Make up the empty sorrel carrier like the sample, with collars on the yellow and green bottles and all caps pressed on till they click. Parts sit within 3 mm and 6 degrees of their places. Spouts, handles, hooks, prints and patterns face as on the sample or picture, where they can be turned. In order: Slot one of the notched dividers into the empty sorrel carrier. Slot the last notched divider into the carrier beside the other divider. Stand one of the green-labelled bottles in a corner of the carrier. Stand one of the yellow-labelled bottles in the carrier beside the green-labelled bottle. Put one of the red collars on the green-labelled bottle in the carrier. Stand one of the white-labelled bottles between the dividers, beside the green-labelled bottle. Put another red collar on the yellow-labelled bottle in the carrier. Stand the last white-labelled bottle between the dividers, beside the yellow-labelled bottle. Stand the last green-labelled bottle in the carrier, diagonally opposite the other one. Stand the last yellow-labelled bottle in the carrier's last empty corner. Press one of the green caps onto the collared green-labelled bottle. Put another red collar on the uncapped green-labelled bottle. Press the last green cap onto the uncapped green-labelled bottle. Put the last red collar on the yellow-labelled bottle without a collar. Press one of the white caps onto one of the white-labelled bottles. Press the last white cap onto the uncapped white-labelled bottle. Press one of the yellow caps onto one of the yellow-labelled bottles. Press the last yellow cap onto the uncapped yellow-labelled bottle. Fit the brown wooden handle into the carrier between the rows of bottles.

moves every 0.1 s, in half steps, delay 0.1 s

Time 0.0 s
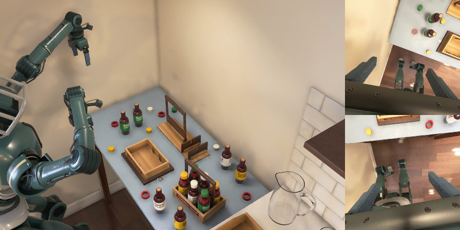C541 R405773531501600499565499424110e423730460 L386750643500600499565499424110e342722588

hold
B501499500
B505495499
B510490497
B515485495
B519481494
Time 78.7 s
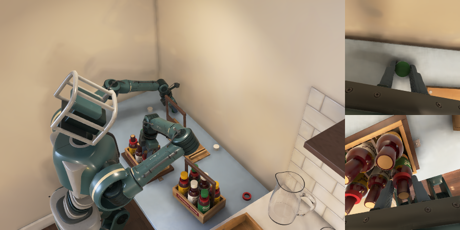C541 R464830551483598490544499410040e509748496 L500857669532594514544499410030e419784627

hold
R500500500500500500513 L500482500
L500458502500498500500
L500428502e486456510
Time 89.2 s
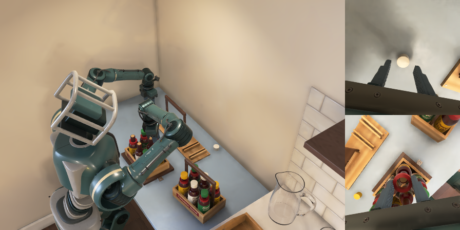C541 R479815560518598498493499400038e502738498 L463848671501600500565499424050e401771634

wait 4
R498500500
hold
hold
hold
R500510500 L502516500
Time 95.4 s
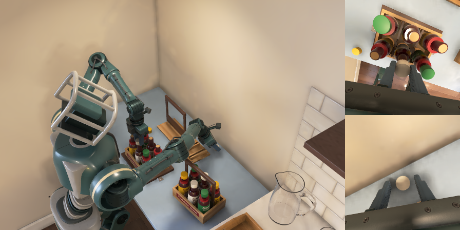C541 R554856591552584516531499405042e500784517 L456818565500600500565500424030e412742622

L500516500e506500499
R500504500e500508498 L500518500e506500499
Re501506496 L500518500
L500516500
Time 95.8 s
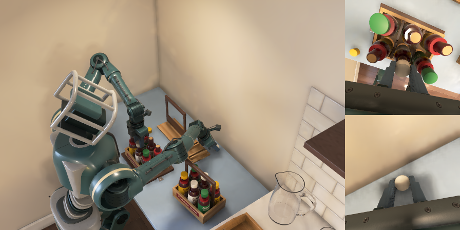C541 R554857591552584516531499405031e500785517 L456821565500600500565500424030e413742622

L500516500
L500522502
L500522500
hold
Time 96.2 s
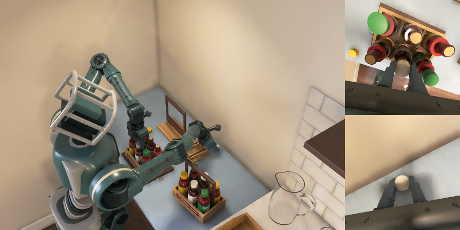C541 R554857591552584516531499405031e500785517 L456822565500600500565500424030e413743622

hold
L500512500
L500502500500500500513
L500500500
hold
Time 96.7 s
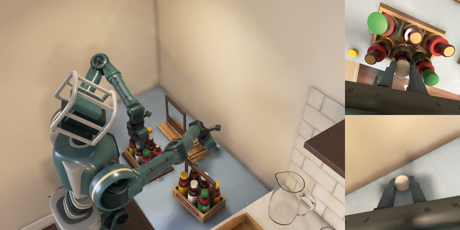C541 R554857591552584516531499405031e500785517 L456822565500600500565500424032e413743622

hold
R500500500
R500482500
R498458500 L500496500
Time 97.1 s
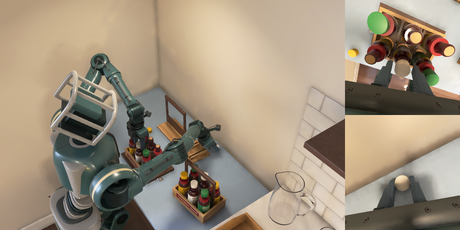C541 R553857591552584516531499405031e500785517 L456822565501600500565500424043e413743622

R491430494500498500500 L498478500
R480414488 L499458504
R465414480500496500500 L502444514
R448426471500496500500 L503444531500500500503
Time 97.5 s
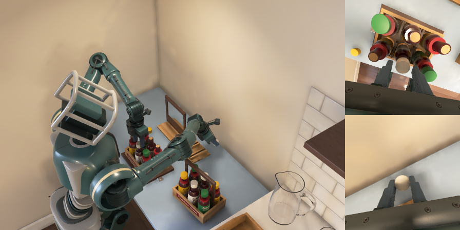C541 R550842590552584517532499405031e506769510 L456816565501600500565500424043e409740622

R431440462500496500500 L506460558e451498516
R418452456 L509482581
R413462453500496502500 L510502597
R410464454 L511516605500500500503
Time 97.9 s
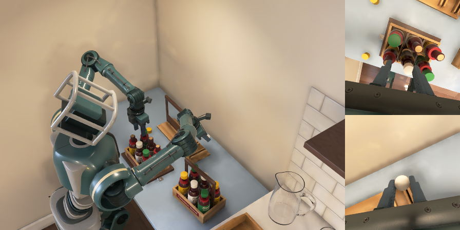C541 R535829581552583519535499406031e509753500 L457809579501600500565499424046e398743627

R406466458498496502500 L512520610
R402466465498496500500 L512522610
R401464475 L512524608e474524512
R399464483500496500500 L511526605
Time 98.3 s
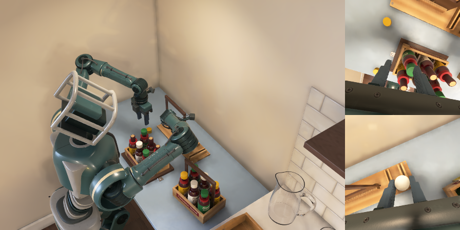C541 R515821573552583521538499408031e506743497 L460813602501600499565499424049e390751632

R398466493500496502500 L510536595
R398466503500496502500 L509550581502500500503
R397466507498496500500 L508568560
R397468507498496500500 L505584543
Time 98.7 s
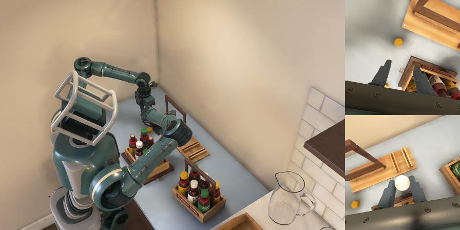C541 R493813572551583522541500409031e499736502 L463822622501600500565499424052e389757634

R401478508 L502598523500500500500e515532507
R410492507500496502500 L503598509e522528504
R438512506 L502580500
R467526503 L500556498
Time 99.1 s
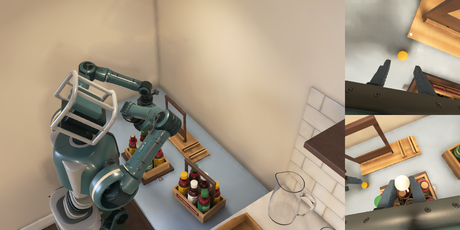C541 R475809574550583523543499410031e491734508 L463840626500600499565500424052e392762635

R488520500 L500528500
hold
R500500500
hold
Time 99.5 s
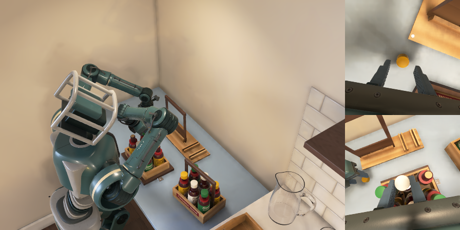C541 R470813574550584523543499410031e489735511 L463848626500600500565499424052e393766635

R500502500 L500502500
R502512500 L500516500
R504520501 L500532500
R504522501 L500538500
R500520500 L500536500500500500488
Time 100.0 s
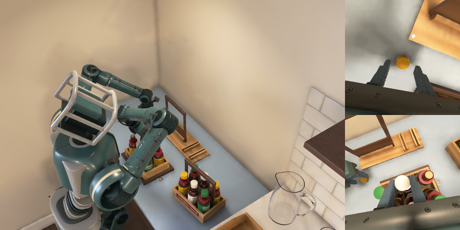C541 R471816574550584523543499410031e490737512 L463853626500600500565499424052e395768635

R500518500 L500528500
R500516500 L500518500500500498468
R500516500 L500508498
R500518500
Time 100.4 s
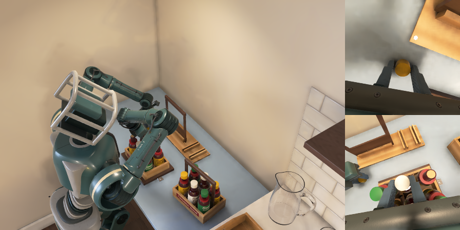C541 R471819574550584523543499410031e490738513 L463858626501600500565499424034e396770635

R502518500
R502518500
R500518500
R500524500 L502502502
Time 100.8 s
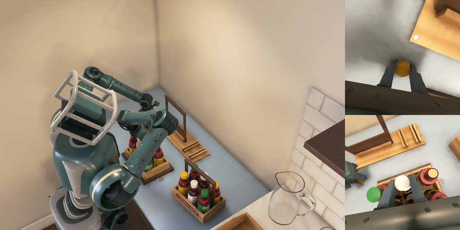C541 R470822574550583524543500410031e489740515 L463858626501600500565499424031e396770635

R502526500
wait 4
L502502502
hold
L504502503
hold
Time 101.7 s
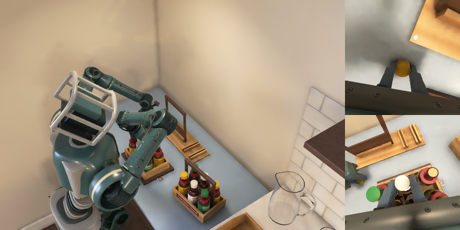C541 R470822574551583524543500410031e489740515 L463858626501600500565499424031e396770635

L502502502
R502522500
R502512500500500502500
R502504500500500500513
R502502502
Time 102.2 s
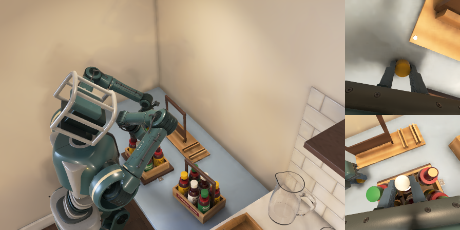C541 R470822574551582524543500410031e489740515 L463858626501600500565499424031e396770635

hold
hold
hold
hold
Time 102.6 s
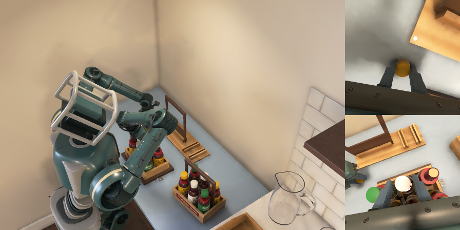C541 R471822574551582524543500410044e489740515 L464858626501600500565499424031e396770635

R500496500 L500500500
R500480500 L500484500
R503460496500500502500e499476482 L503464496
R515446482497498508500 L511442486
R530438467491496515503 L519430471
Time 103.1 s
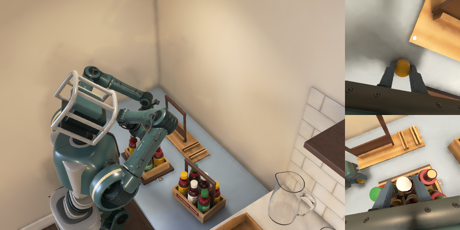C541 R471818574551583524543500410044e489737513 L464854626501600500565499424031e395769635

R547440449488496520500 L532428455
R557448439488494522500 L540434442
R564452434488494522500 L546444433
R567454430488494522503 L547450427e556468479
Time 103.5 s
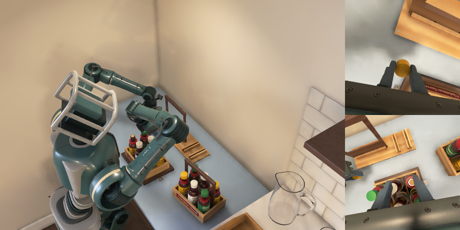C541 R481804562536591519547500412047e504734489 L471838615501600500565499424031e401761633

R565452430486494522500 L543452424e557466475
R565452430486494522500 L538452421e553468472
R564452432486494522500 L530452418
R564452432486496522500 L520450416
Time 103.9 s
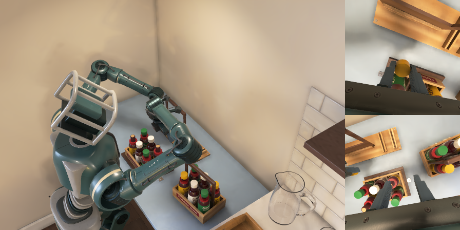C541 R494795549521597512550500414050e511736473 L479828600501600500565499424031e410756628

R562454431484496522500e508512439 L510450415
R560456435486494520500e504508450 L500452413
R547464449489496514500 L495454412
R532476465492498509500 L491456411
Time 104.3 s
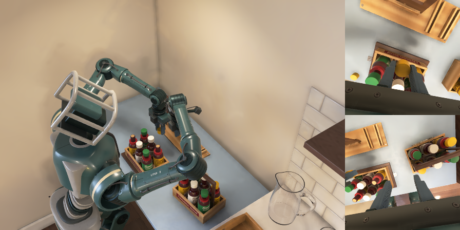C541 R508783533503600502554500416050e513740457 L481816579501600500565499424031e420747621

R517488483 L490468417
L492484428e528476466
L495506448
L496520473
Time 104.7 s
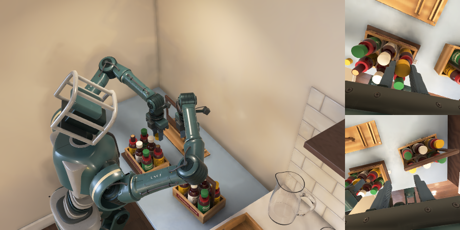C541 R512781529500600499555499416050e513740456 L479811562501600500565500424031e426743614

L498516489
hold
L500502500
hold
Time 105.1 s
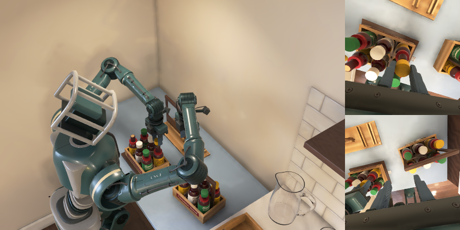C541 R512781529501600499554499416050e513740456 L478813560501600500565499424031e427743613

hold
L500510500
L500520500
L500524498
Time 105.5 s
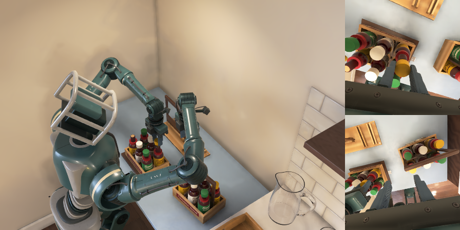C541 R512781529501600499554499416050e513740456 L478815560501600500565499424031e427744614

L500520498
L500518500
L500516502
L500518500
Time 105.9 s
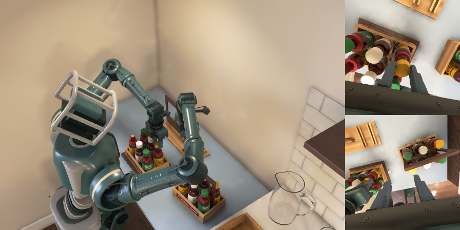C541 R512781529501600499554499416050e513740456 L478819560501600500565499424031e428746614

L500518500
L500518500
L500516500
L500518502
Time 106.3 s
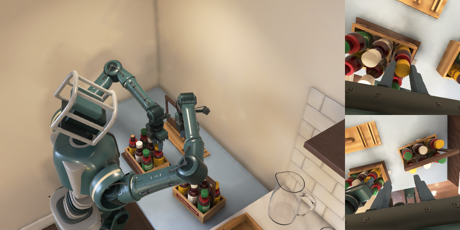C541 R511781529501600499554499416050e513740456 L478822560501600500565499424031e429748614

L500524502
L500524502
hold
L500522502500500502500
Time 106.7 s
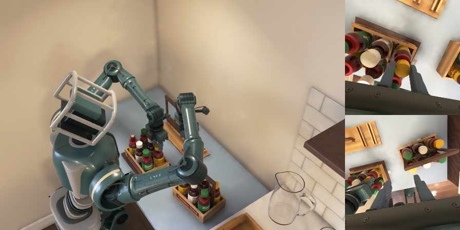C541 R511781529501600499554499416050e513740456 L478823560501600500565499424031e429748614

hold
L500520502
L500512502
L500504502500500500513
L500502502
hold
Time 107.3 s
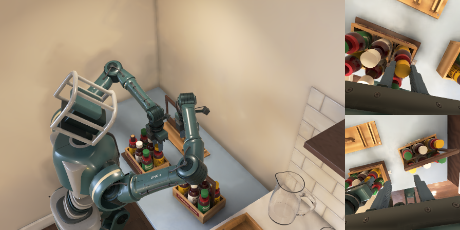C541 R512781529501600499554499416050e513740456 L478823560501600500565499424039e429748614

L500498500
L500496500
L502480500e494484497
L500460502
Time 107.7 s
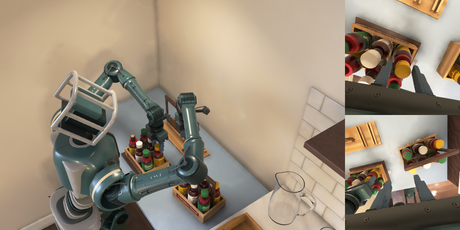C541 R512781529501600499554499416050e513740456 L478823560501600500565499424044e429748614

L489444504497500504500
L474440510495500505503
L454454523495500507500
L432474533492500509500
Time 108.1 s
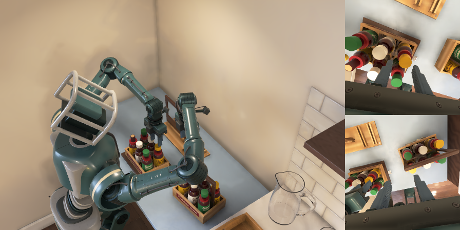C541 R512781529501600499554499416050e513740456 L474811562499600498565499424047e422743617

L416494541492500511500e423508546
L407510545492500511500e415516547
L403516547492500511500e407526547
L401518546492500511503e402532542
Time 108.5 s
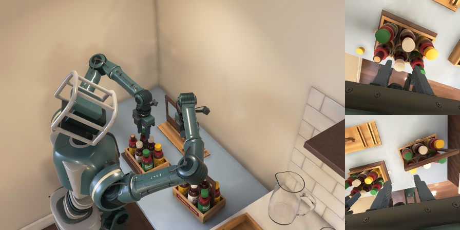C541 R512781529500600499554499416050e513740456 L456810571492599492565499424047e403747628

L401518546492500511500e397536533
L403518548492500511500e392544526
L403520548492500513500e389548518
L405524547492500513500e391552508
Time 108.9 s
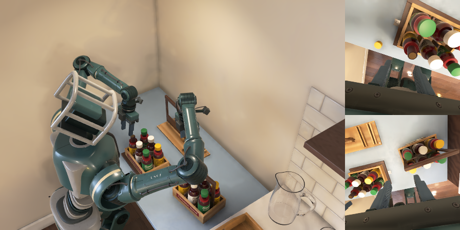C541 R512781529500600499554499416050e513740456 L438813580486598487565499424050e386753633

L416534541492500511500e403556500
L427550534492500511503e418554494
L445568525492500511500
L462582518494500509500
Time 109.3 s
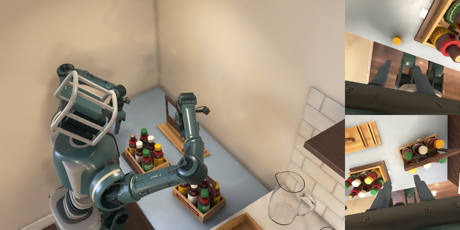C541 R511781529501600499554499416050e513740456 L418823590477595479566499425053e361768633

L480592509494500509500
L491594503492502509500
L498576500495502507500
L498552500497500504500
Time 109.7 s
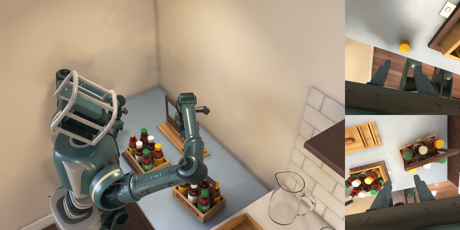C541 R512781529501600499554499416050e513740456 L414840592471592475565500424053e362772634

L500526500
L500508500
hold
L500500500
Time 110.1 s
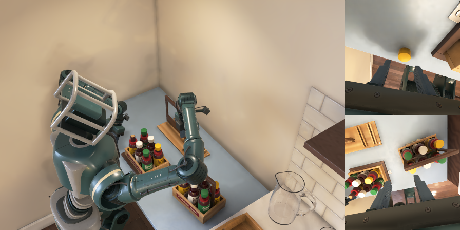C541 R512781529501600499554499416050e513740456 L414847592470592474565500424053e365773634

hold
L500500500500500502500
L502508500
L502524500
L502536500
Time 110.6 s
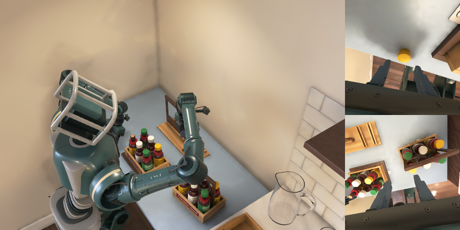C541 R512781529501600499554499416050e513740456 L414850592469591474565500424053e367774635

L502538500
L500532500500500498488e506516503
L500522498e502514500
L500512500e502508500
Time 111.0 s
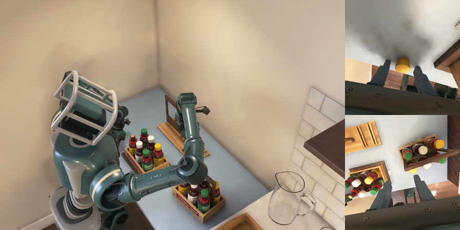C541 R512781529501600499554499416050e513740456 L414857592469591474565500424043e369777635

Le502502500
hold
L500500500500500500480
hold
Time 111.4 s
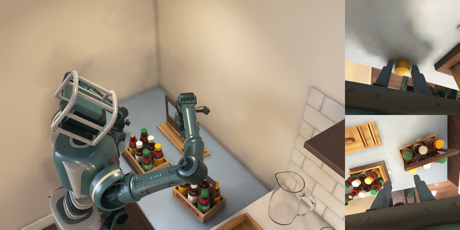C541 R512781529501600499554499416050e513740456 L414857592470592474565500424032e369777635

hold
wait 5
L498500498
hold
hold
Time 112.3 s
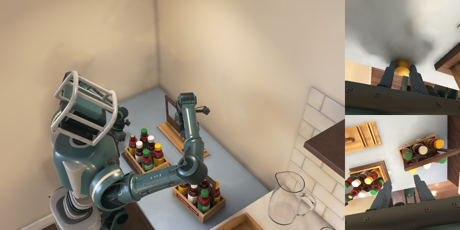C541 R512781529501600499554499416050e513740456 L414857591470592474565500424031e369777635

hold
L500480500
L500456500
L507428497
L517408493
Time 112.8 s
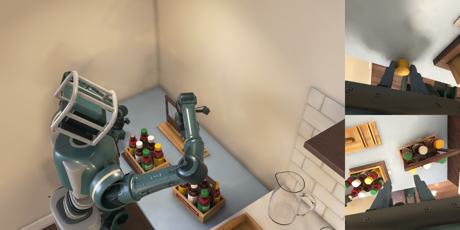C541 R512781529501600499554499416050e513740456 L414853591470592474565500424031e367776635

L531402487
L544404481500500502500
L557412477
L567418473e579452503
